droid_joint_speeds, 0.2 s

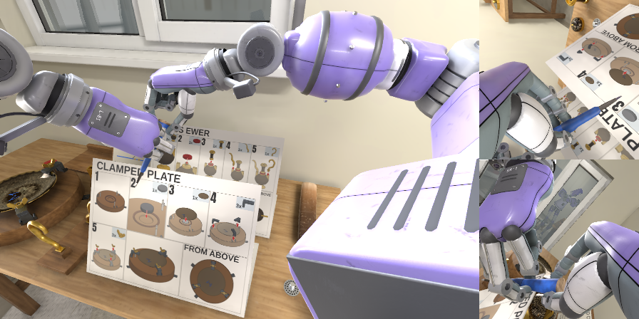R joints -19 102 53 118 103 -33 -4, 503 -225 387, 38 23 -90, 68 59 44, 8, tips 19 30 124, 20 60 126, 7 45 63, -10 43 55. L joints 100 2 -55 82 89 -78 -99, 491 -191 358, 54 -54 -64, 83 49 28, 9, tips 15 -34 124, 24 -57 126, 6 -59 125, -10 -41 57. Torso joints 463. Base. Head -45 35. Camera 134 -62 568, 58 -58 -57, -71 -71 0

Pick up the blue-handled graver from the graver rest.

[0.00, 0.00, 0.00, 0.00, 0.00, 0.00, 0.00, 1.00, -0.002, -0.040, 0.017, -0.002, 0.033, 0.018, 0.000, 0.000, 0.000, 0.000, 0.000, 0.000, 0.00, 0.00, 0.00, 0.00, 0.00, 0.00, 0.00, 1.00, 0.000, 0.000, 0.000, 0.000, 0.000, 0.000, 0.000, 0.000, 0.000, 0.000, -0.006, -0.005, 0.000, 0.000, 0.000, 0.00, 0.00, 0.00]
